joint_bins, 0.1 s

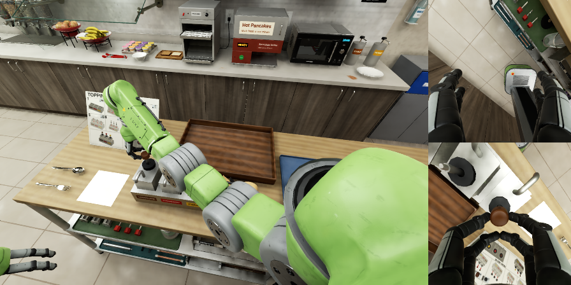R joints -9 50 27 34 124 143 41, 675 -103 229, 0 0 -100, -2 100 0, 27, tips 19 -21 146, 18 21 147, -18 7 142, -18 -7 142. L joints 17 -20 91 44 66 -155 138, 469 319 189, 0 0 -100, 0 -100 0, 126, tips 18 74 147, 18 -74 147, -18 -74 147, -18 74 147. Torso joints 815. Base. Head -35 45. Camera 101 -46 784, 58 -41 -71, -57 -82 0

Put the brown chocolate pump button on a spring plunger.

128 128 128 128 128 128 128 57 128 127 128 128 129 128 128 129 128 128 127 128 128 128 128 128 128 128 128 255 128 128 128 128 128 128 128 128 128 128 128 128 128 128 128 128 128 128
